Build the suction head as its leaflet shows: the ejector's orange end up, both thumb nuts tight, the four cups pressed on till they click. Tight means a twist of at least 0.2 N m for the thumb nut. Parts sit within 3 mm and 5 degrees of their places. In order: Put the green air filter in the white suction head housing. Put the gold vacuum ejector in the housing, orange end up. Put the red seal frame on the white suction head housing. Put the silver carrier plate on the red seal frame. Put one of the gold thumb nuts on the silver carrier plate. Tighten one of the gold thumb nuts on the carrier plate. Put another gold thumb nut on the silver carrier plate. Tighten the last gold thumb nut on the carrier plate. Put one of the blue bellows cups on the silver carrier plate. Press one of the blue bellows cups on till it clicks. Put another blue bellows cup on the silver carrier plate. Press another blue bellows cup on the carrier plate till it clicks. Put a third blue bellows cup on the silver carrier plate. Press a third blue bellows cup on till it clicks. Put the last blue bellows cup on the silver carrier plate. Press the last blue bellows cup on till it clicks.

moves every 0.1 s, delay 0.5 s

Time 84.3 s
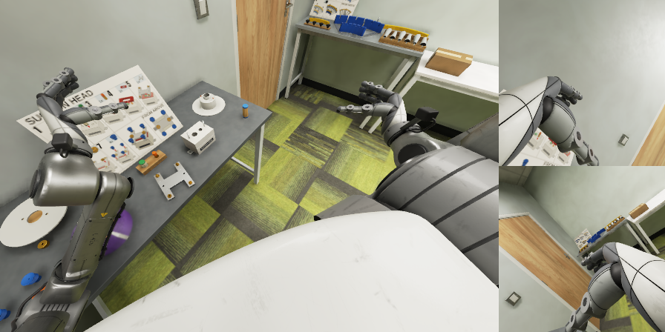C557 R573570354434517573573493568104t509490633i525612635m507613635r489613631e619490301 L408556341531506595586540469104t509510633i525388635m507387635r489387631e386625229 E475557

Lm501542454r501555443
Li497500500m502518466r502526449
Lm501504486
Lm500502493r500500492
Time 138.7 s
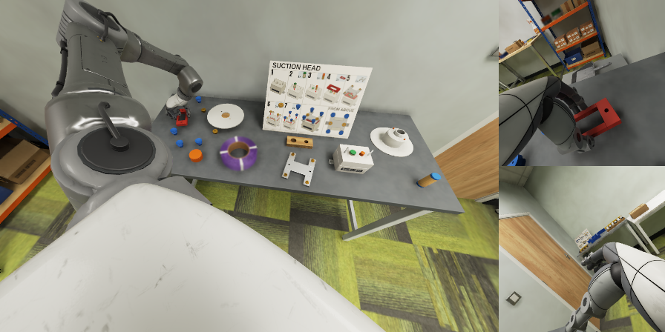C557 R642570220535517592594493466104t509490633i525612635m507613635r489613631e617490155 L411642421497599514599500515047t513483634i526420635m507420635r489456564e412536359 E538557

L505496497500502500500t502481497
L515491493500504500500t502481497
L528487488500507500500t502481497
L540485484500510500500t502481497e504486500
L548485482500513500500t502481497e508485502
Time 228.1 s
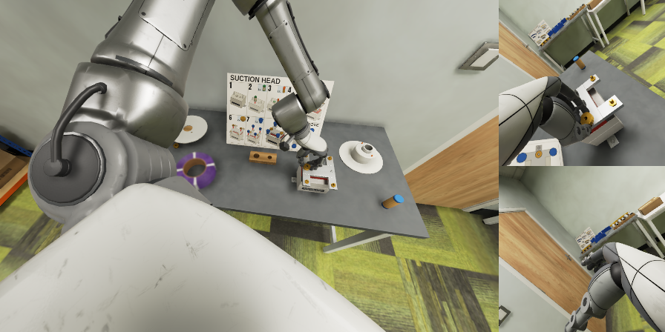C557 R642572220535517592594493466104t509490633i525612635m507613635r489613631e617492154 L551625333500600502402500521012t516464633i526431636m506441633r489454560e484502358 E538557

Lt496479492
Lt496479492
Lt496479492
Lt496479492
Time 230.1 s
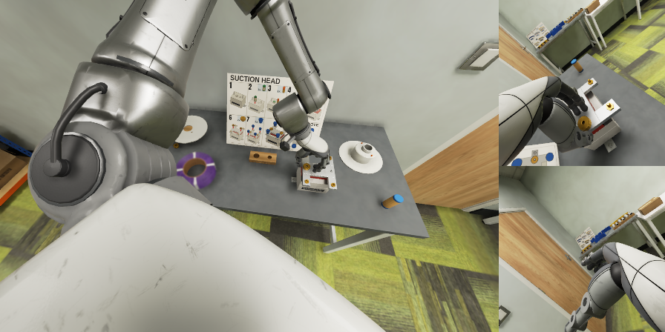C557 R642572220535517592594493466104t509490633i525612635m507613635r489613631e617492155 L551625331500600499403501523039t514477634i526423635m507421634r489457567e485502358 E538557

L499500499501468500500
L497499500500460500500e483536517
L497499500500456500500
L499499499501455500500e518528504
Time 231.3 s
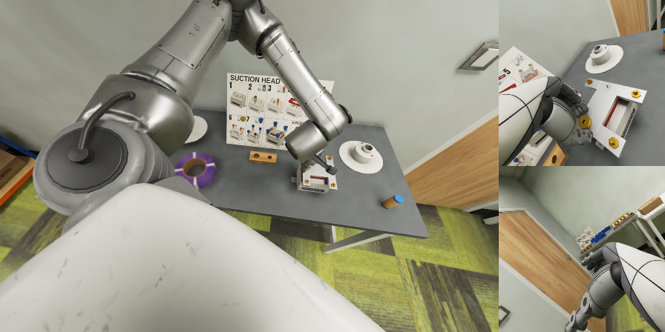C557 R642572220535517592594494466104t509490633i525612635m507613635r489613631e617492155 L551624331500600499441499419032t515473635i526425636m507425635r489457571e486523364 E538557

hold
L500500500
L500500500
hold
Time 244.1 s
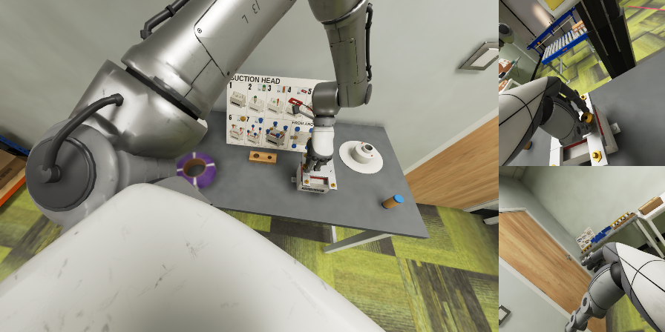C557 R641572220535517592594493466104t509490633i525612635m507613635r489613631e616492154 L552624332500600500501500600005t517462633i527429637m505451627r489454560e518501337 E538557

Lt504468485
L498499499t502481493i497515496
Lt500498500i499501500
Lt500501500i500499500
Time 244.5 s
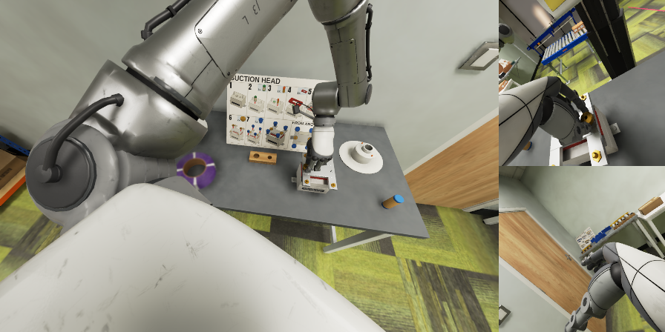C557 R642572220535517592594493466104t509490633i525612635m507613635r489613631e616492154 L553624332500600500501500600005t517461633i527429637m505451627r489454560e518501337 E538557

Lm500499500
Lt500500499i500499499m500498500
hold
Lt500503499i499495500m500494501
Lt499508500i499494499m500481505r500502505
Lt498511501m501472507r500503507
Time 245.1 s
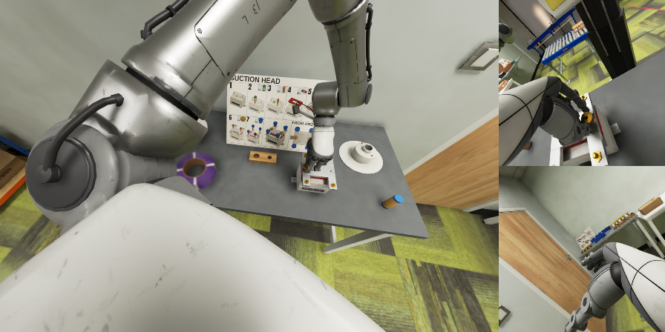C557 R642572220535517592594493466104t509490633i525612635m507613635r489613631e617492154 L553624332500600500501500600009t516464633i527427637m505451627r489454560e518501337 E538557

Lt499507501i499499499m501469508r500503507
Lt499503501i500502500m502484504r500501506
Lm501499502r500500504
L497499499i500502500m500506500
L495499498m500505500r500500502
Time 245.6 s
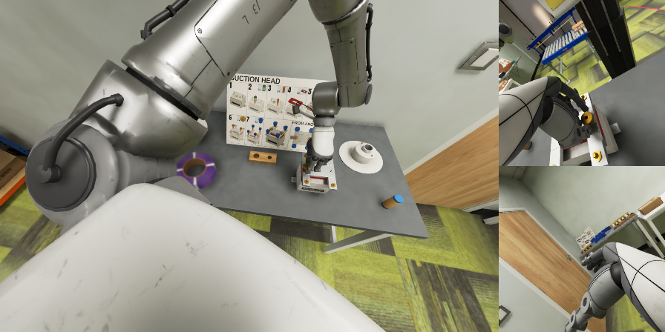C557 R642572220535517592594493466104t509490633i525612635m507613635r489613631e616492154 L553624332500600500501500600016t516467632i526423636m505446627r489454561e518501337 E538557

L494499498r500500501
L495499498
hold
hold
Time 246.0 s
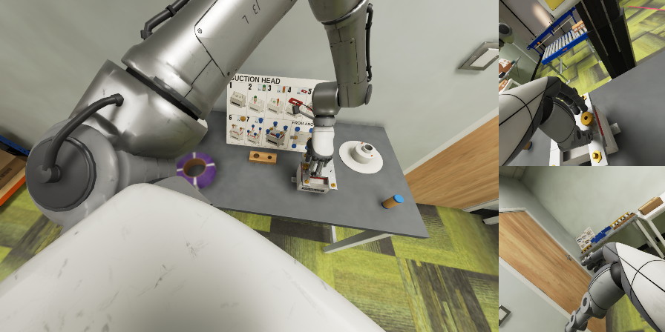C557 R642572220535517592594493466104t509490633i525612635m507613635r489613631e617492154 L553624332500600500501500600037t515474634i526423635m507419635r489457570e518501337 E538557

L499490500500497501500e501494495
L499481500500491502500
L497480500500479502500
L495484501499468503500
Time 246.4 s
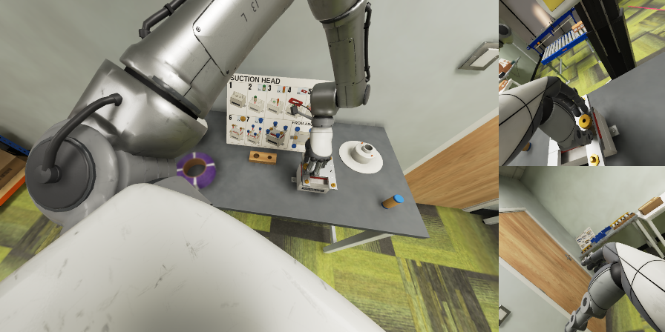C557 R642572220535517592594493466104t509490633i525612635m507613635r489613631e617492154 L551624331500600500501500600034t515474634i526424635m507424635r489457571e517500337 E538557

L494487502498462503500
L493488502498461504500e473486511
L492488502497462503500e468486512
L491488502497462502500e466487512
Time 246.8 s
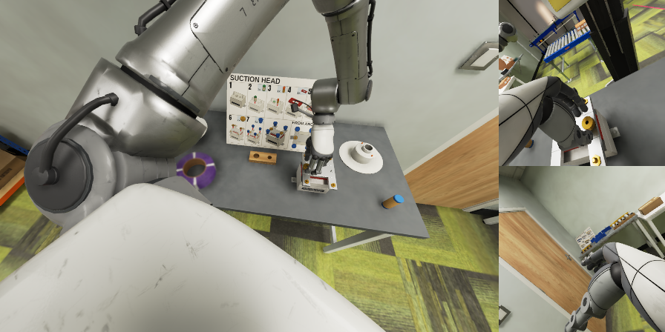C557 R642572220535517592594493466104t509490633i525612635m507613635r489613631e616492154 L551620331499600500495500600034t515474634i526424635m507424635r489457571e516496336 E538557

L490489502497461502500e465489511
L490489503496461502500e464490511
L489490503496462501500
L488490503496462500500
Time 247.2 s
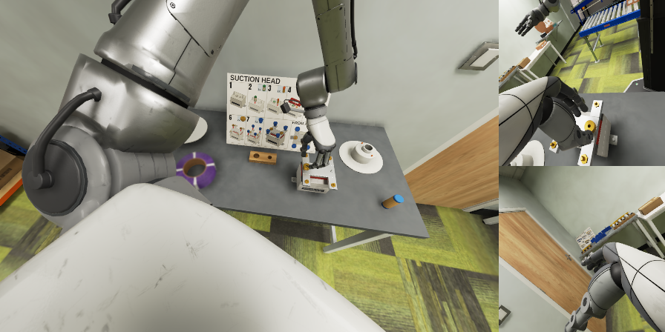C557 R642572221535517592594493466104t509490633i525612635m507613635r489613631e617492154 L549615332494600497445499583034t515474634i526424635m507424635r489457571e507489339 E538557

L488491502496462500500
L487493501496462500500
L485494502496463499500e421552538
L483495504496463498500e438551527
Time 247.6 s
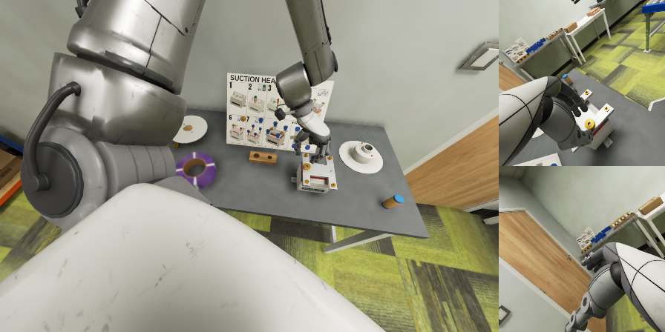C557 R642572220535517592594493466104t509490633i525612635m507613635r489613631e617492154 L546610333494599488408499539034t515474634i526424635m507424635r489457571e491483344 E538557

L486497504497466498500
L491501502498470498500
L496503500500478498500
L498505499500485499500
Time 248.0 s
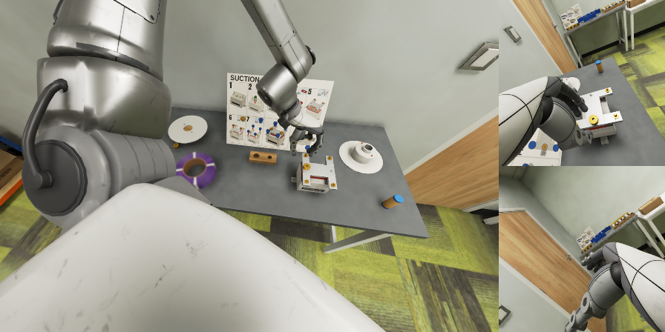C557 R642572220535517592594493466104t509490633i525612635m507613635r489613631e617492155 L541606333504598481403499475034t515474634i526424635m507424635r489457571e457495359 E538557

L499504499500492499500
hold
hold
hold
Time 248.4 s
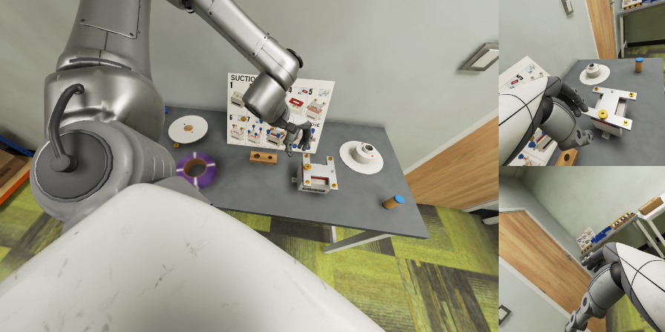C557 R642572220535517592594493466104t509490633i525612635m507613635r489613631e617492154 L537605335516597481426499433034t515474634i526424635m507424635r489457571e448508363 E538557

hold
Lt499504501i499495501m499504498
Lt497515502i497483503m499518486
Lt495527501i494475501m499528465
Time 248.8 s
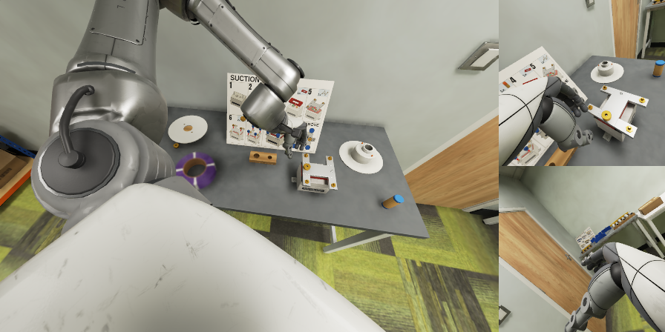C557 R642572220535517592594493466104t509490633i525612635m507613635r489613631e617492154 L536607335519597482433500425034t515474634i526424635m507424635r489457571e449510364 E538557

Lt496528499i493472498m500522458
Lt497522497i494480496m501510466
Li496489497m501502479
hold
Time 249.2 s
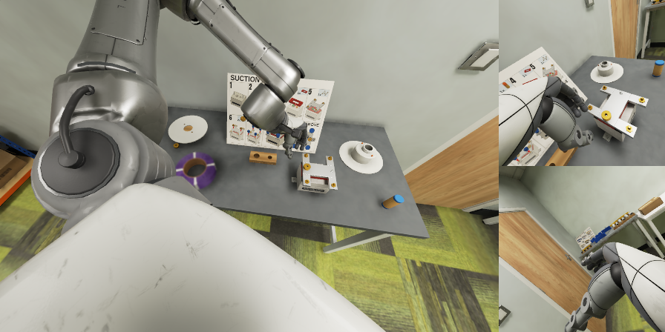C557 R642572220535517592594493466104t509490633i525612635m507613635r489613631e617492154 L537607335519597483433500426039t514479635i525418637m506431631r489457571e450509364 E538557

Lm500500494
L497500501t501497500i500506501m500500498
L489500507t501493500i500510501
L478501514t502490500i500512501
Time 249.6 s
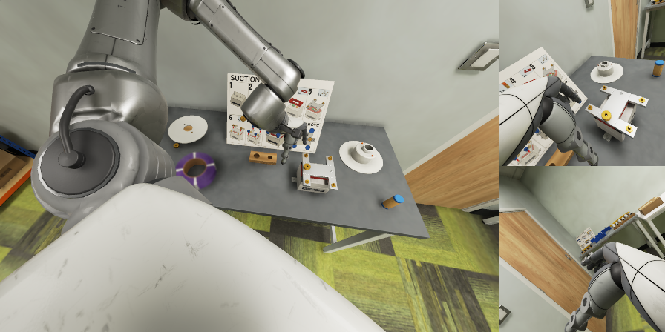C557 R642572220535517592594493466104t509490633i525612635m507613635r489613631e617492154 L537607335519597483433500426071t509508634i517389634m506453586r489457571e450509364 E538557

L465503521t502490500i500511500e456498490
L456505525t502490500i500511500
L452507525t502490500i500511500
L451509524t502489500i500511500
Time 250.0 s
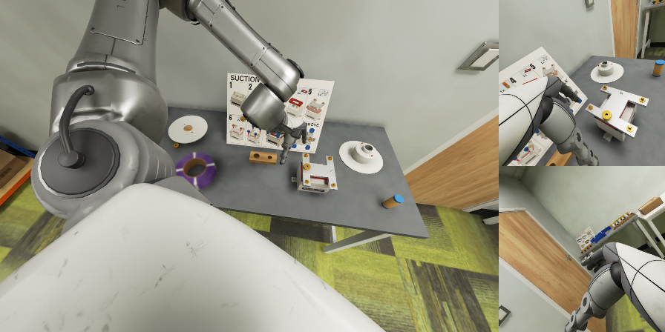C557 R642572220535517592594493466104t509490633i525612635m507613635r489613631e617492154 L535607336519597483433500426066t509506633i516394635m507453580r489457571e447509364 E538557

L451510522t502489500i500511500
L452510521t502489501i500511500e448511472
L451511520t502490501i500505500e447515468
L450512519t501497500i500501500e453516466
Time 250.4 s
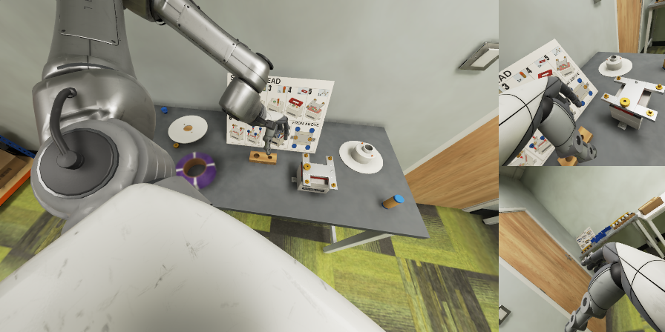C557 R642572220535517592594493466104t509490633i525612635m507613635r489613631e617492154 L521609345519597483433500426049t511495633i516407635m507453580r489457571e431509360 E538557

L449513518t500494499i501509499m500500499r500500499
L450513518499497500500t500503500i500501500m500499500r500499500
L449512517499488499500t500499500i499501500m500499500
L450512514499478499500t500496500i500503500m500500501e479500472
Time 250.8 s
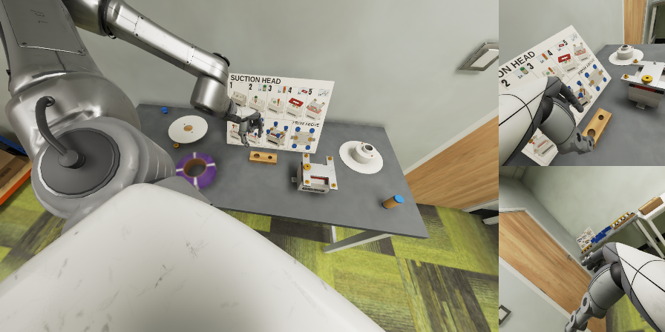C557 R642572220535517592594493466104t509490633i525612635m507613635r489613631e617493154 L500613355519597483433500426029t513482634i516420635m507453580r489457571e406513349 E538557

L455512510499472498500t501482497i501517496m500500497r500500498
L459510509499469498500t500499500i500499500m500501500r500501500
L461508510500466498500m500500501
L458510509501463497500m500500502r500500501e484514477
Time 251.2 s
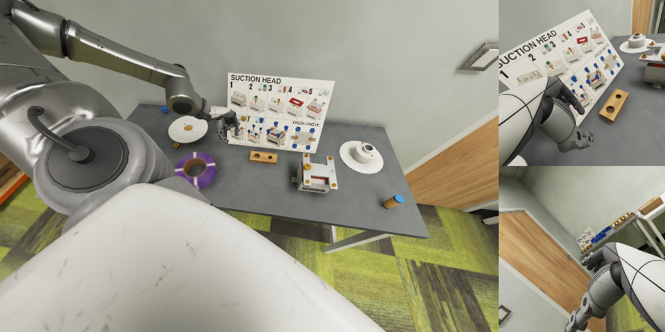C557 R642572221535517592594493466104t509490633i525612635m507613635r489613631e617492154 L476619364521596483439500421025t514479634i517423635m507453580r489456571e385519331 E538557

L456510509501462497500e484517477
L455510508501461497500e486519479
L454510506502461498500e489519483
L455510505503461498500e497510497
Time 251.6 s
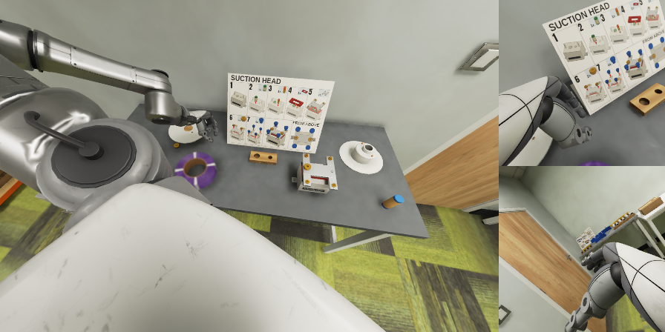C557 R642572221535517592594493466104t509490633i525612635m507613635r489613631e617493154 L458625369531595493480499402017t515473633i517426635m507453580r489457571e378520321 E538557

L455510504503462498500e510492519
L455510504503462498500e521480537
L458509503503468499500e520481534
L461507502503478501500e513489520
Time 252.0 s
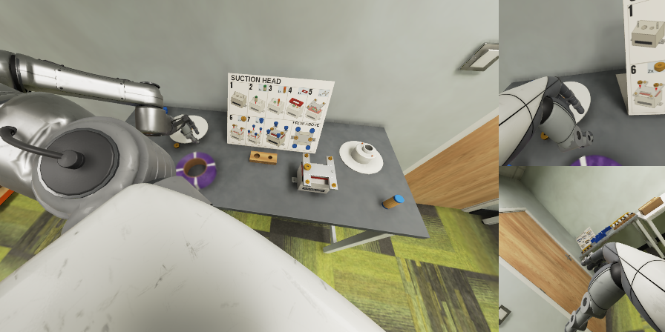C557 R642572221535517592594493466104t509490633i525612635m507613635r489613631e618492155 L438630373534593512536499407023t514477634i517422635m507453580r489456571e371528311 E538557

L471508501502488501500e510493515
L484509502e513495520
L495507502e512497519
L500503501
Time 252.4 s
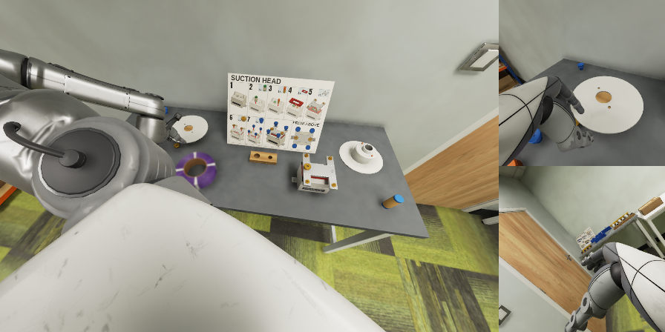C557 R642572221535517592594493466104t509490633i525612635m507613635r489613631e618493154 L419635375527591532578499438023t514477634i517422635m507453580r489456571e376523319 E538557

hold
hold
hold
hold
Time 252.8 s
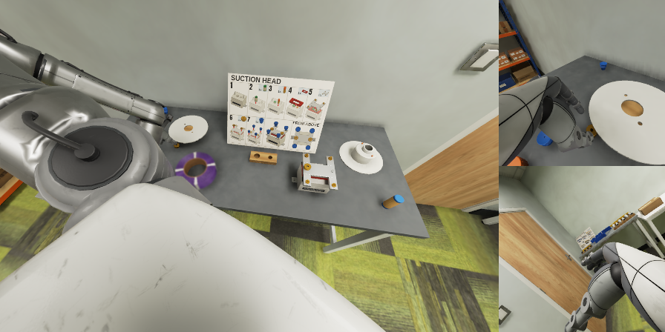C557 R642572221535517592594493466104t509490633i525612635m507613635r489613631e618493155 L410638376523591536585500447023t514477634i517422635m507453580r489456571e379521324 E538557

hold
L501499499
hold
hold
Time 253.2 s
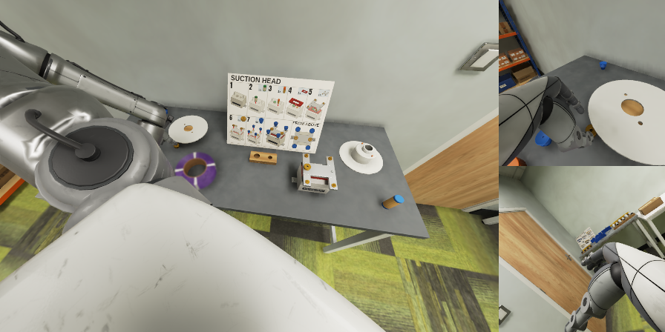C557 R642572221535517592594493466104t509490633i525612635m507613635r489613631e618493154 L410639376522591536585500447023t514477634i517422635m507453580r489456571e381521326 E538557

hold
L499499499
Le503497503
hold
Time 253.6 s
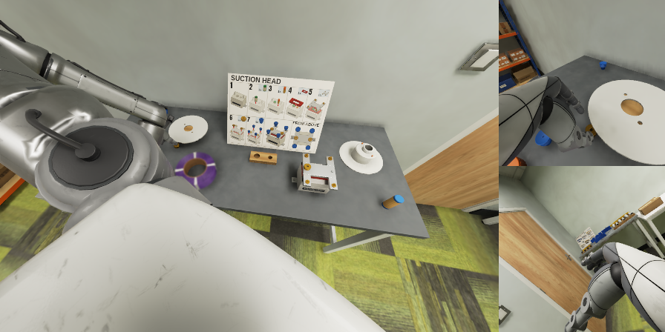C557 R642572221535517592594493466104t509490633i525612635m507613635r489613631e618493154 L410639376522591536585500447023t514477634i517422635m507453580r489456571e381521326 E538557

Le506497506
hold
Le505498505
hold
hold
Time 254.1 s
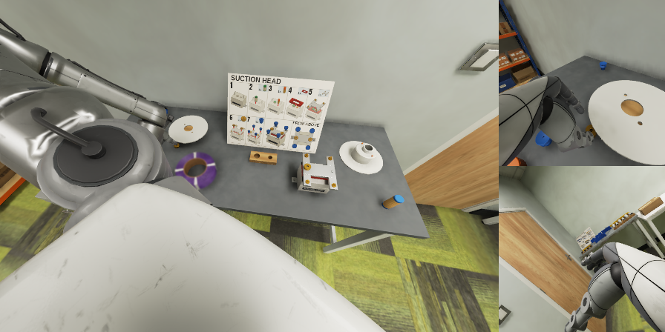C557 R642572221535517592594493466104t509490633i525612635m507613635r489613631e618493154 L410639376522591536584500446023t514477634i517422635m507453580r489456571e381520327 E538557

Le504498503
hold
hold
hold
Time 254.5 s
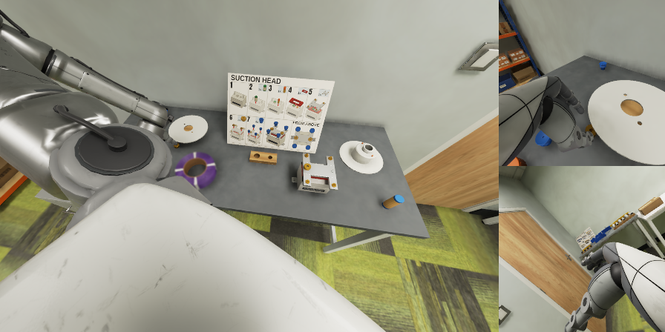C557 R642572221535517592594493466104t509490633i525612635m507613635r489613631e618492154 L410639376522591536584500446023t514477634i517422635m507453580r489456571e383519328 E538557

hold
Le504498503
hold
hold
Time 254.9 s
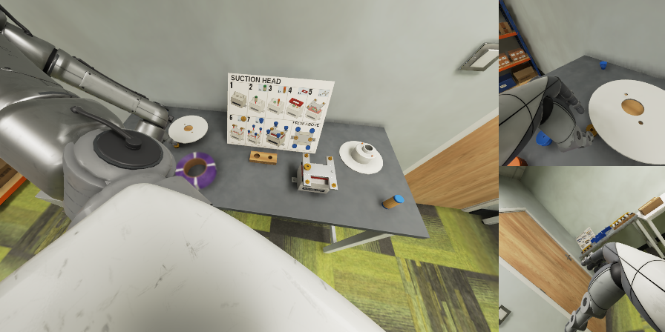C557 R642572221535517592594493466104t509490633i525612635m507613635r489613631e618493154 L410639376522591536584500446023t514477634i517422635m507453580r489456571e384519330 E538557

hold
L500499499
Le505498503
hold
hold
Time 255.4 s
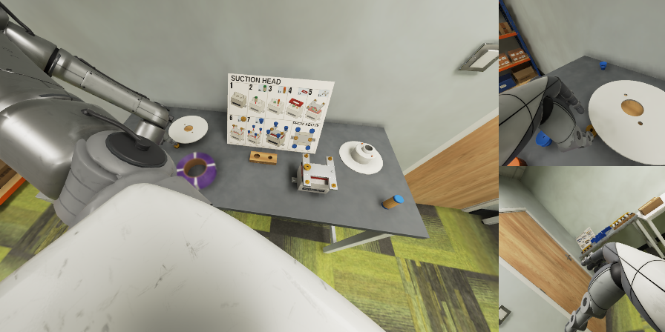C557 R642572221535517592594493466104t509490633i525612635m507613635r489613631e618493154 L410639376522591536585500447023t514477634i517422635m507453580r489456571e384519330 E538557

hold
hold
Le504498503
hold
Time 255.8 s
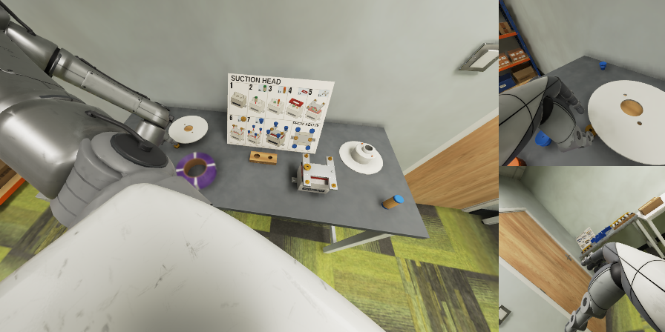C557 R642572221535517592594493466104t509490633i525612635m507613635r489613631e618493154 L410639376522591536585500447023t514477634i517422635m507453580r489456571e385518331 E538557

hold
L500504498501499499500
L500511498504499498500
L499516498504500497500
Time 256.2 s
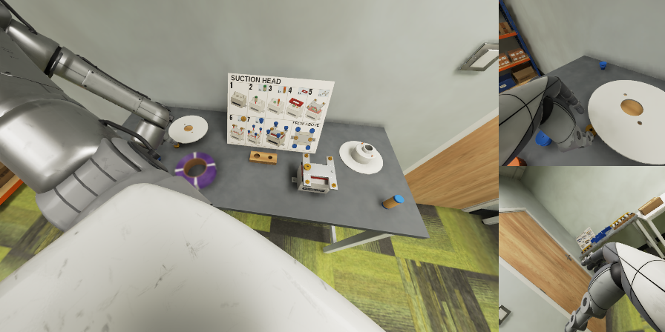C557 R642572221535517592594493466104t509490633i525612635m507613635r489613631e618493154 L411639376522591536584500446023t514477634i517422635m507453580r489456571e386518331 E538557

L501517501503500497500e489526496
L503515502502500498500e483528489
L502514502e479531483
L500510502e481526482
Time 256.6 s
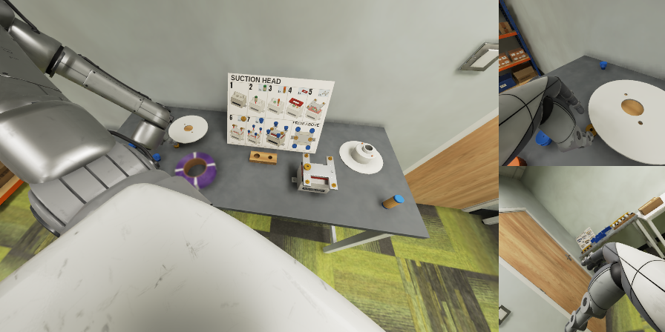C557 R642572221535517592594493466104t509490633i525612635m507613635r489613631e617492154 L410640376523590537585500447023t514477634i517422635m507453580r489456571e385521332 E538557

L499505501501500500500e490515490
hold
L501499500
hold
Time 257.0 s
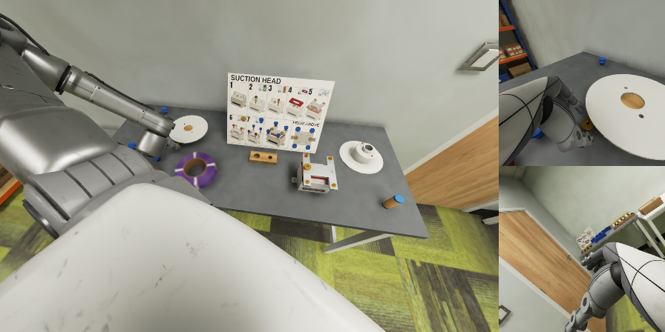C557 R642572221535517592594493466104t509490633i525612635m507613635r489613631e618493154 L411647377526588540585499447023t514477634i517422635m507453580r489456571e379532328 E538557

Lt500498500i499501500
Lt501496500i500504500
Lt501496500
Lt501496500i500504500
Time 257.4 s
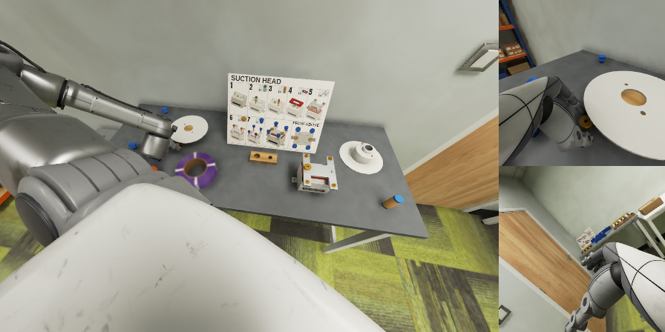C557 R642572221535517592594493466104t509490633i525612635m507613635r489613631e618493154 L412650378526588541585500447023t514477634i517422635m507453580r489456571e376536326 E538557

Lt501497500i500504500
Lt501497500i500504500
Lt501497500i500504500
Li500504500
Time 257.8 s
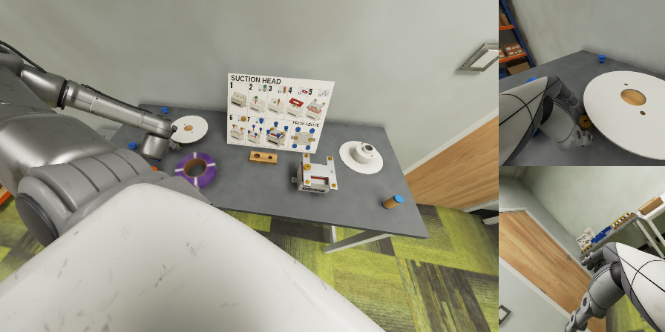C557 R642572221535517592594493466104t509490633i525612635m507613635r489613631e618493154 L411649378526588541585500447018t515473634i516425635m507453580r489456571e376536326 E538557

Lt501497500i500504500
Lt499500500i500501500
Lt500494499i501507498m500500498r500500499
Lt501488497i502513496m500500496r500500497
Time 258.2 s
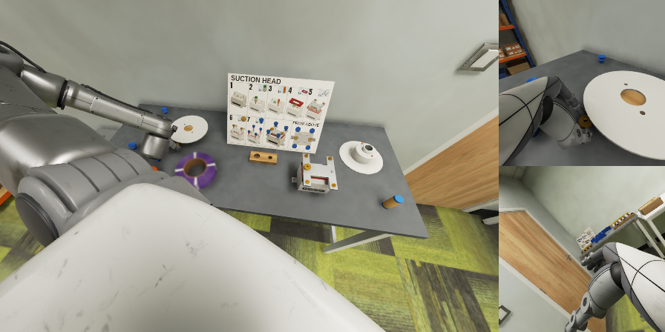C557 R642572221535517592594493466104t509490633i525612635m507613635r489613631e618493154 L411649378526588541585500447013t515470634i517429635m507453580r489456571e376536326 E538557

L500499499t501484496i502516495
L500497499t501484495m500500497r500500497
L500496498t501483495i502515495m500500497r500500497
L500495497t501484495m500500497r500500497
L500496497t500491498i501508498m500500497r500500497e497501495
L499499495t500494499i501506499m500500497r500499497e487511483
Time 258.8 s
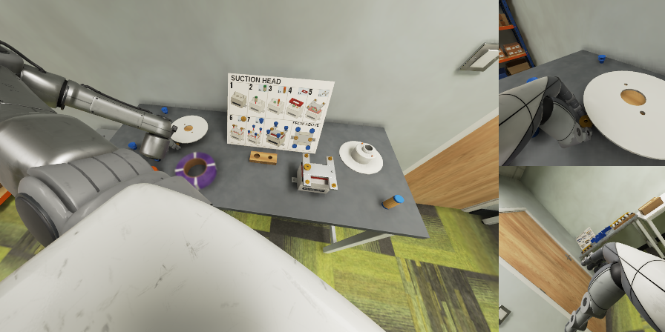C557 R642572221535517592594493466104t509490633i525612635m507613635r489613631e618493154 L411649378526588541585500447010t515469634i517432635m507453578r489456569e376536326 E538557

L495500493t500493499m500500497r500499497e477521468
L492499492t500493498m500500497r500499497e468532450
L487498492t500491498i501508498m500500497r500499498e467537440
L488498493t500489497i501511497m500499497r500499498e477531449
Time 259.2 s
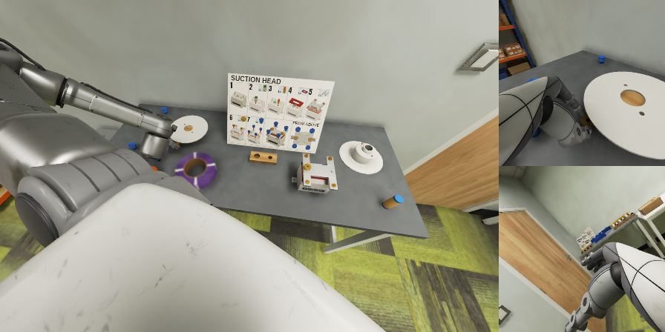C557 R642572221535517592594493466104t509490633i525612635m507613635r489613631e618493154 L412648377526588541585500447007t516467633i517434635m507453574r489456566e377534326 E538557

L492499496t501487497i502513496r500499499e488526464
L498501499t500491498i501509497r500499499e492525472
L500504500501500500500t500492498i501508498e495527476
L501504501t500492498e498526481
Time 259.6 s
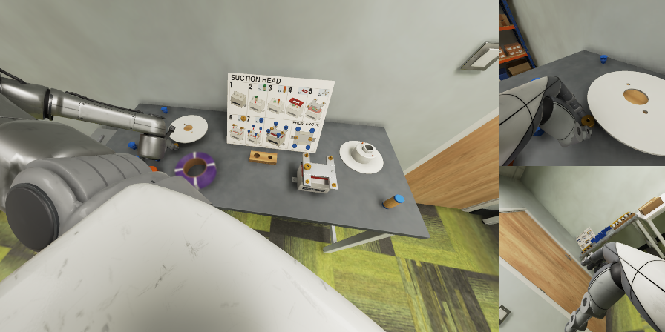C557 R642572221535517592594493466104t509490633i525612635m507613635r489613631e618493154 L409648374526588540585500447008t516467634i517433636m507453570r489455562e364546307 E538557

L501503500t500492498e499521485
Lt500492498
Lt500490497i501509497
Lt500492498i501508498
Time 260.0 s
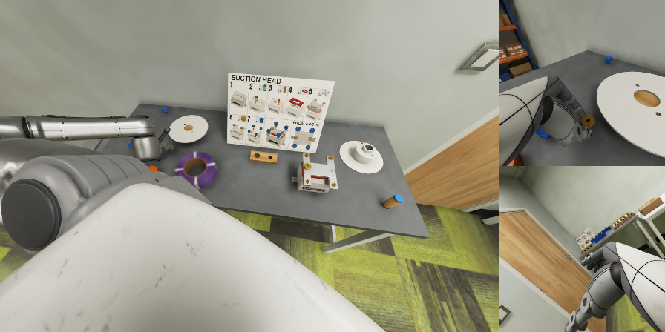C557 R642572221535517592594493466104t509490633i525612635m507613635r489613631e618492155 L407648373526588540585500447008t516467634i517434635m507452568r489454560e361553296 E538557

L500500500t500492498
Lt500495499i501505499
Lt500499500i500501500
Lt500501500i500500499
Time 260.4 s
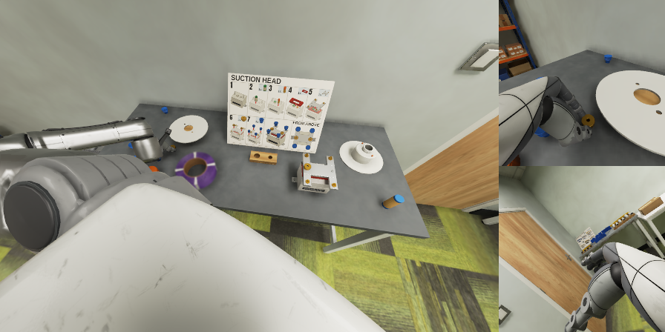C557 R642572221535517592594493466104t509490633i525612635m507613635r489613631e618492155 L407649374525588541585500447008t516467634i517434636m507452568r489454560e360561290 E538557

Li500499500
Lt500501500
Li500499500
Lt499504500i499496500
Lt499508500i500492500m500501504r500502504
Lt498511500i500491500r500501506
Lt498511500m500501508r500501507
Lt499509499m500501508r500501506
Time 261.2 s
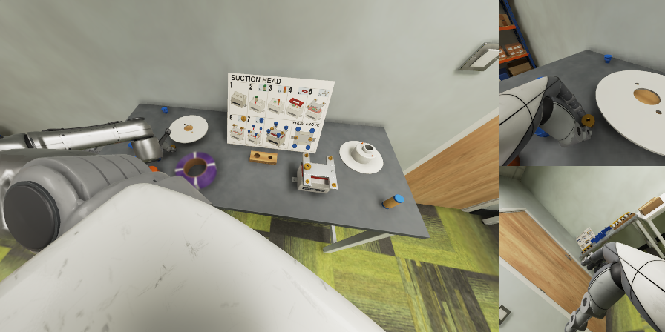C557 R642572221535517592594493466104t509490633i525612635m507613635r489613631e618492155 L407649374526587541585500447010t515468634i517432636m507452568r489454560e360561290 E538557

Lm500500507r500501505
Lr500501503
Lt500501500r500501502
Lt500499501
